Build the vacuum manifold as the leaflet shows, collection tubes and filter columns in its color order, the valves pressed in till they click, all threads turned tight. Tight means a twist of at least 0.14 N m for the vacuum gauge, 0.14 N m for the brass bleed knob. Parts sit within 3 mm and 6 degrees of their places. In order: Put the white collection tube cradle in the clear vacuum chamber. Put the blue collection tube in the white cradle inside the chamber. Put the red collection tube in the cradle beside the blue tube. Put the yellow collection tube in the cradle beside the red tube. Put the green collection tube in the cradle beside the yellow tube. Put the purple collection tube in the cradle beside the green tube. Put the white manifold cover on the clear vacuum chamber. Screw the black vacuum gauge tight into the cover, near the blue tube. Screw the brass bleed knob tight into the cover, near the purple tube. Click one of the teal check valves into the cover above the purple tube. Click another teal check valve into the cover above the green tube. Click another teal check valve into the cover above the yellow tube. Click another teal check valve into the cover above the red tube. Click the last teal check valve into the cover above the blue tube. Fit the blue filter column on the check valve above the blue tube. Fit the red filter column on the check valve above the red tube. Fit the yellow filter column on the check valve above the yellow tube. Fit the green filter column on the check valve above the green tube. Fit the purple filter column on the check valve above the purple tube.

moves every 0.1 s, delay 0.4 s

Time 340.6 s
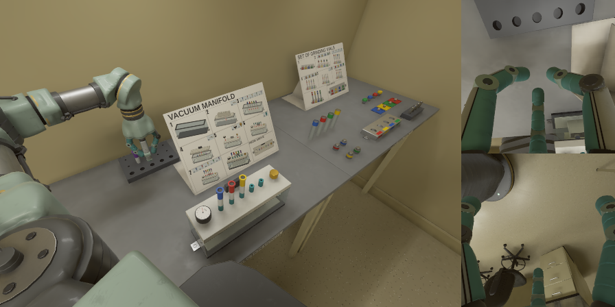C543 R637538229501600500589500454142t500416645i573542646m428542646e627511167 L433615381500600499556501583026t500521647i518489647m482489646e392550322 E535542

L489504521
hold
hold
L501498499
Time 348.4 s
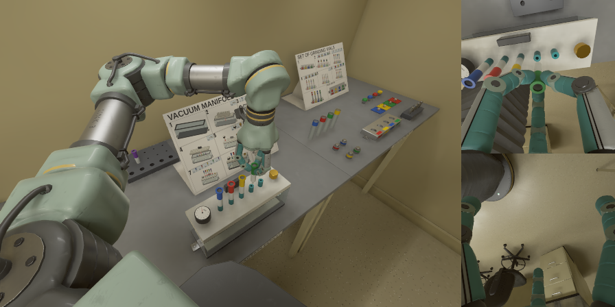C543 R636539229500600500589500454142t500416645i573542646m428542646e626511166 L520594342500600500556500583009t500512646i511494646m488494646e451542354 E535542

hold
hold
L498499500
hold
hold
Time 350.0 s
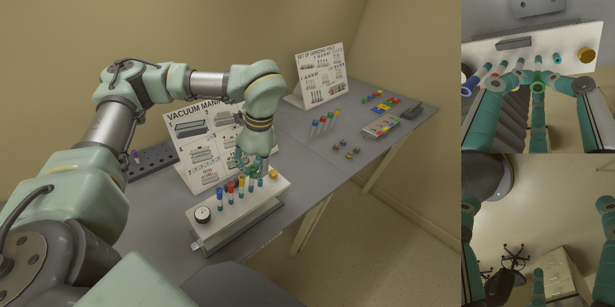C543 R636539229500600500589500454142t500416645i573542646m428542646e626511166 L519598343499600500556500583009t500512646i511494646m488494646e450544354 E535542

hold
hold
Lt500495498i494504497m506503497
Lt500501500i499500500m500501500
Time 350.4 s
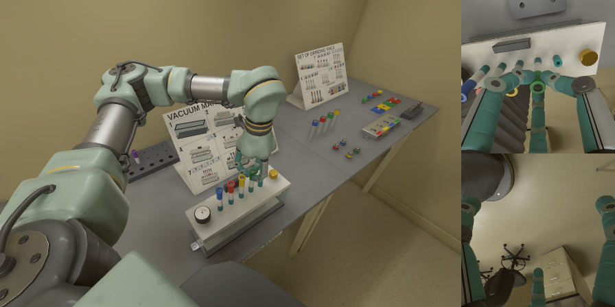C543 R636539229500600500589500454142t500416645i573542646m428542646e626511166 L519600343499600501556500583009t500512646i511494646m488493646e450545354 E535542

Lt500502500i501499500m499499500
Lt500503500i502499500m498499500
Lt500503500i503498500m497498500
Lt500506500i506497500m494496500
Li505497500m496497500
Lt500504500m497498500
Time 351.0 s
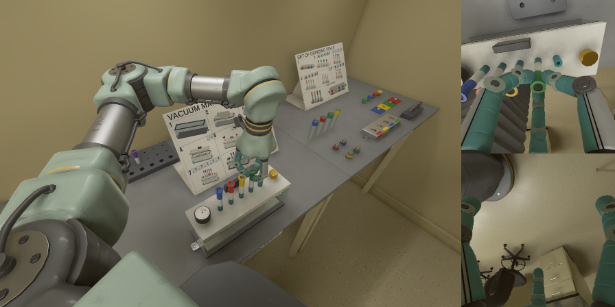C543 R636539229500600500589500454142t500416645i573542646m428542646e626511166 L519600343499600501556500583012t500514647i512493646m487493646e450545354 E535542

hold
Lt500501500
hold
hold
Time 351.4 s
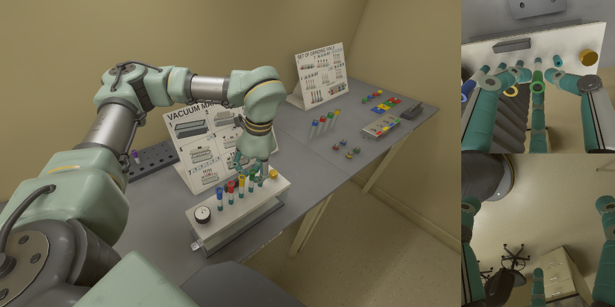C543 R636539229500600500589500454142t500416645i573542646m428542646e626511166 L519600343499600501556500583023t500519646i517491646m483490646e450545354 E535542

L499486499
L496474499
L482469500
L465476500
L448491501
L439504502
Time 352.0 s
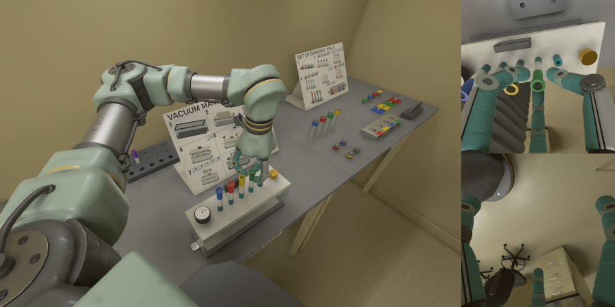C543 R636539229500600500589500454142t500416645i573542646m428542646e626511166 L519598343499600501556500583026t500521646i518490646m482489646e450545354 E535542

L435513502
L435515502
L436515503
L436515505
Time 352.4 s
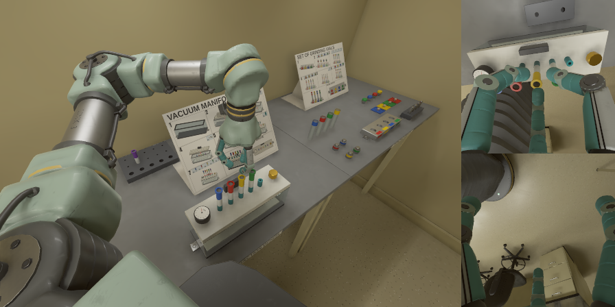C543 R636539229500600500589500454142t500416645i573542646m428542646e626511166 L507591344499600501556499583026t500521646i518490646m482489646e440540352 E535542

L437516510
L439516515
L440516521500501500500
L442516525499501500500
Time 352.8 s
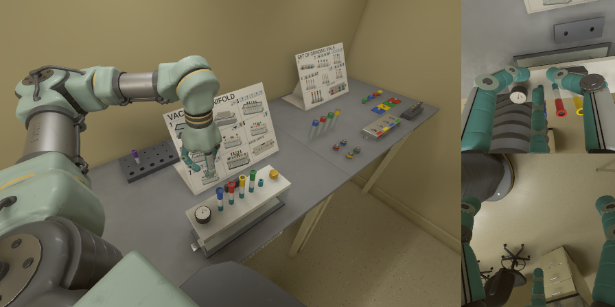C543 R636539229500600500589500454142t500416645i573542646m428542646e626511166 L485597345500600501556500583026t500521646i518490646m482489646e418544343 E535542

L444516530
L446516533500500500500
L448516535
L450516537
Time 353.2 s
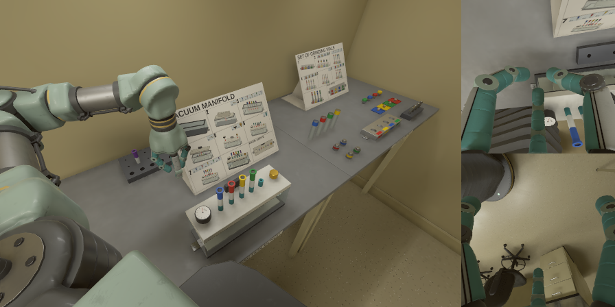C543 R636539229500600500589500454142t500416645i573542646m428542646e626511167 L463603351500600500556500583026t500521646i518490646m482489646e399548329 E535542

L452516540
L453516542
L455515543
L457515544
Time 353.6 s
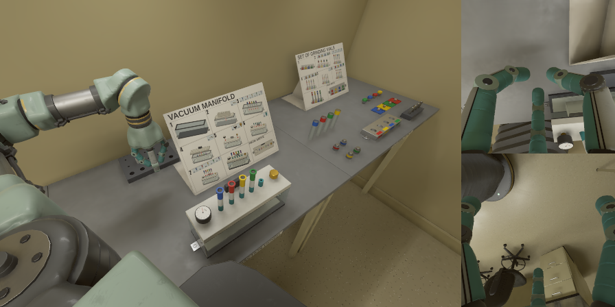C543 R637539229500600500589500454142t500416645i573542646m428542646e627511167 L444609363500600499556500583026t500521646i518490646m482489646e390550319 E535542

L458514546
L460514545
L466511539
L475508530
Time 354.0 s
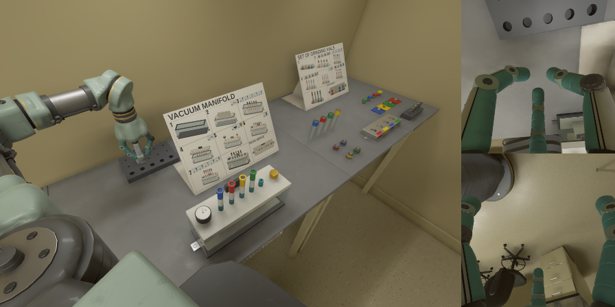C543 R637539229501600500589500454142t500416645i573542646m428542646e627511167 L428615378500600499556500583026t500521646i518490646m482489646e390550319 E535542

L486504517
L495500507
hold
hold
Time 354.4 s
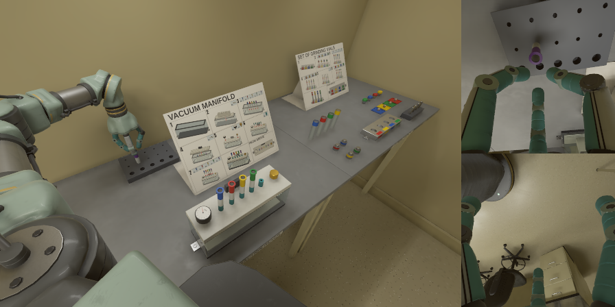C543 R637538229501600500589500454142t500416645i573542646m428542646e627511167 L414621394500600499556500583026t500521646i518490646m482489646e395551325 E535542

hold
hold
L500499499
hold
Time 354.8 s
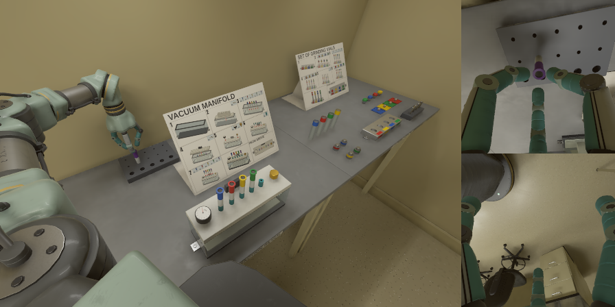C543 R636538229501600500589500454142t500416645i573542646m428542646e627511167 L411622397500600500556500583026t500521646i518490646m482489646e398552328 E535542

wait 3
L501498498
hold
hold
L501498499
hold
hold
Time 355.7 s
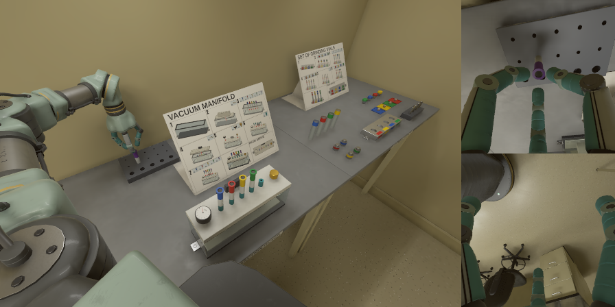C543 R636538229501600500589500454142t500416645i573542646m428542646e627511167 L412622397500600500556500583026t500521646i518490646m482489646e398552328 E535542

L501502498
L501507498
L500513498
L500517499
L500515499
L500512499
hold
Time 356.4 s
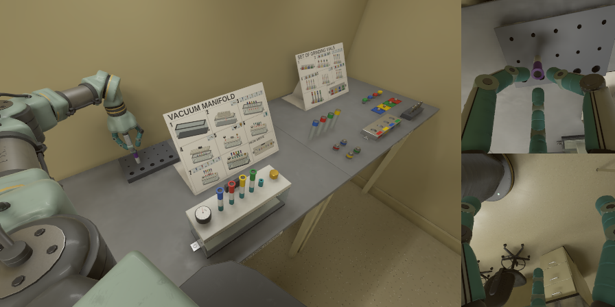C543 R636538229501600500589500454142t500416645i573542646m428542646e627511167 L412623397500600500556500583026t500521646i518490646m482489646e398552328 E535542

L499502498
hold
Lt500496500i497502500m503502500
Lt500495500i496502500m504502500
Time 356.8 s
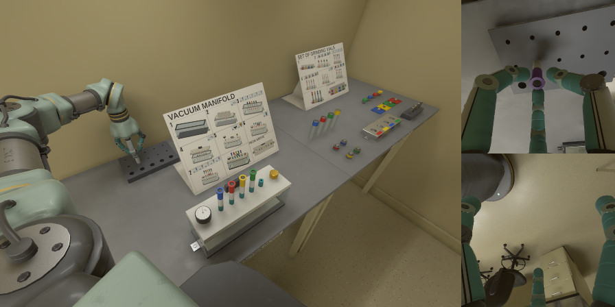C543 R637538229501600500589500454142t500416645i573542645m428542646e627511167 L412628397500600500556500583026t500521646i518490646m482489646e399554329 E535542

Lm504502500
Lt500495500i496502500m504502500
Lt500496500i496502500m504502500
Lt500494497i492505496m508505496
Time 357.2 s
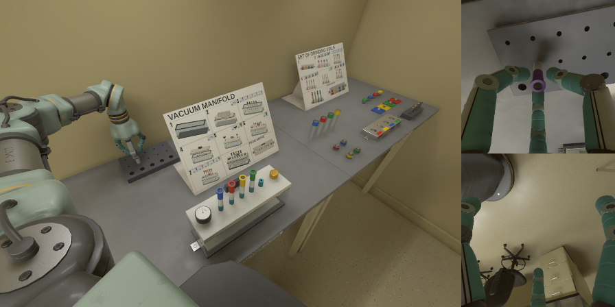C543 R636538229501600500589500454142t500416645i573542646m428542646e627511167 L412629397500600500556500583025t500521646i518490646m482490646e399554329 E535542

Lt500498500i498501500m502501500
Lt500492497i490506495m510506495
Lt500484492i481511488m519511488
Lt500479487i475515481m525514481
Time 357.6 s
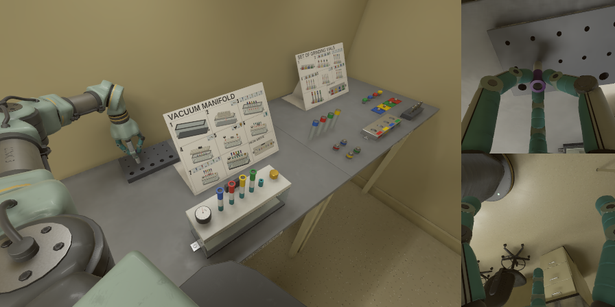C543 R636538229501600500589500454142t500416645i573542646m428542646e627511167 L412629397500600500556500583014t500514646i513492646m487492647e399554329 E535542

Lt500483490i479512485m521512485
Lt500486492i483511488m518510488
Lt500488493i484510489m516509489
Li484510490m516509490
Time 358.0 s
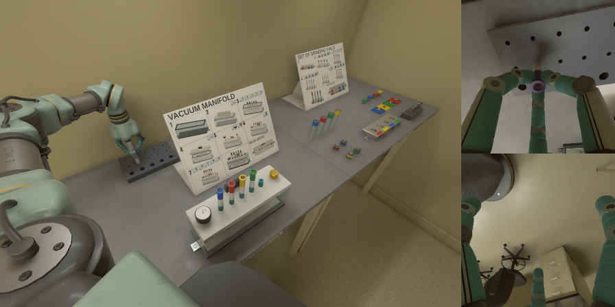C543 R636538229501600500589500454142t500416645i573542646m428542646e627511167 L412629397500600500556500583009t500512646i511493646m489494646e399554329 E535542

Li484509490
Lt500487493
L500496499t500486492i482510488m517510489
L500484499
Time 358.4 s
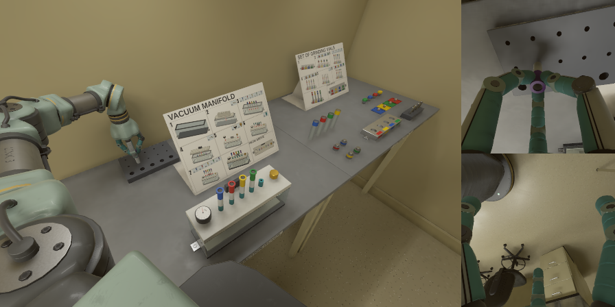C543 R636538229501600500589500454142t500416645i573542646m428542646e627511167 L412629397500600500556500583009t500512646i511494646m489494645e399554329 E535542

L500470499
L500452499
L501441498
L501434498
L502433497
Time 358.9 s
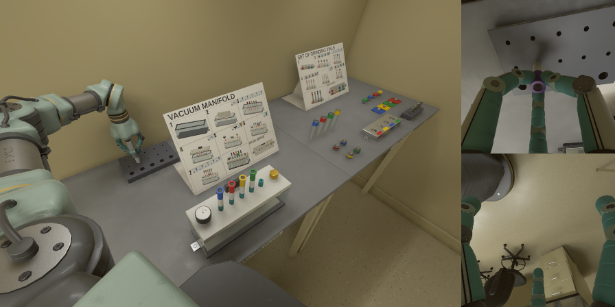C543 R636538229501600500589500454142t500416645i573542646m428542646e627511167 L412628397500600500556500583009t500512646i511494646m489494645e399554329 E535542

L508434494t500485492i482511488m518510488
L516438489
L529449480
L540461472
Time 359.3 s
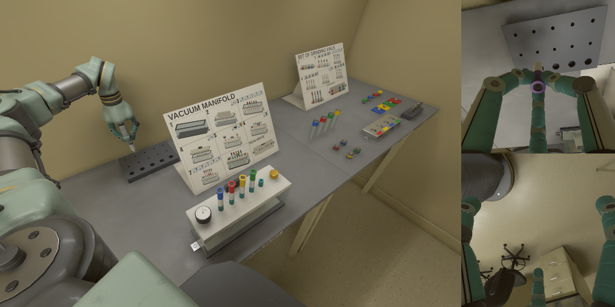C543 R636538229501600500589500454142t500416645i573542646m428542646e627511167 L412610397500600500556500583009t500512646i511494646m489494645e397550328 E535542

L549478465t500486492
L553491463
L555501462
L555505462
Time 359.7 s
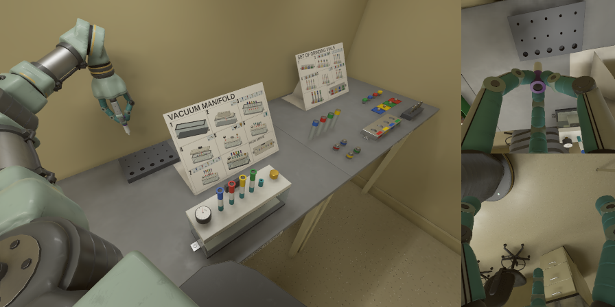C543 R637538229501600500589500454142t500416645i573542645m428542646e627511167 L417588394500600501556499583009t500512646i511494646m489494645e398547328 E535542

L557507464
L558507466
L560507469e520497518
L560507471e524494521
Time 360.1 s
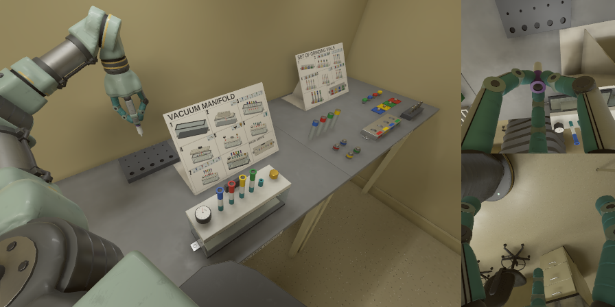C543 R636539229501600500589500454142t500416645i573542646m428542646e626511167 L435583382499600501556500583009t500512646i511494646m489494645e396546327 E535542

L561506473e530495525
L561506475
L562506477
L562506478
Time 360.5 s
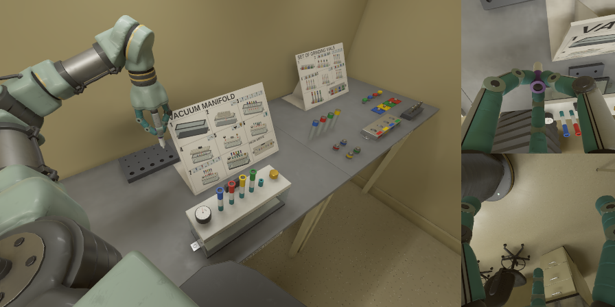C543 R637539229501600500589500454142t500416645i573542646m428542646e626511167 L455586370499600500556500583009t500512646i511494646m489494645e400546330 E535542

L563506480
L563506481
L563506482
L563506483
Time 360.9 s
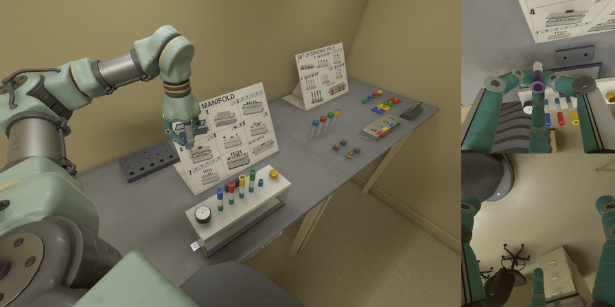C543 R636539229501600500589500454142t500416645i573542646m428542646e626511167 L477588361499600500556500583009t500512646i511494646m489494645e412545340 E535542

L563505484
L561505485
L552504487
L540504490
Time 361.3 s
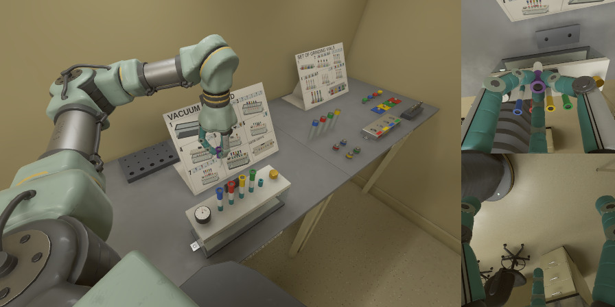C543 R636539229500600500589500454142t500416645i573542646m428542646e626511167 L499591354499600500556500583009t500512646i511494646m489494645e431546349 E535542

L523502494
hold
hold
hold
